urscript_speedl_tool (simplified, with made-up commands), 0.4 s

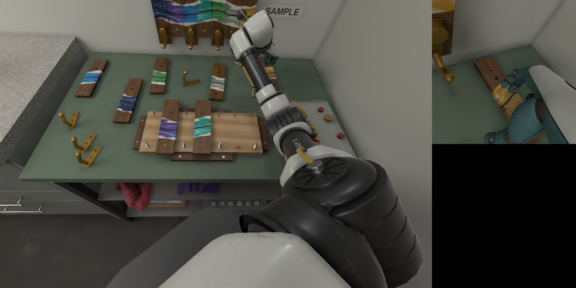R 196 464 687, -10 98 17, 82 -1 58, 76, tips 15 1 124, 24 92 125, 6 92 125, -10 40 66, -21 39 60. Base. Head -39 54. Camera 528, 4 84 54, 100 -5 0

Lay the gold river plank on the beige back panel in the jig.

speedl(in_tool([-0.052, 0.090, -0.004, -0.20, -0.02, 1.02]), a=5)
rq_move(51)
set_thumb([0.000, 0.000, 0.000])
set_index([0.000, 0.000, 0.000])
set_middle([0.000, 0.000, 0.000])
set_ring([0.000, 0.000, 0.000])
set_little([0.000, 0.000, 0.000])
set_base([0.000, 0.000, 0.000])
set_head([0.00, 0.00])
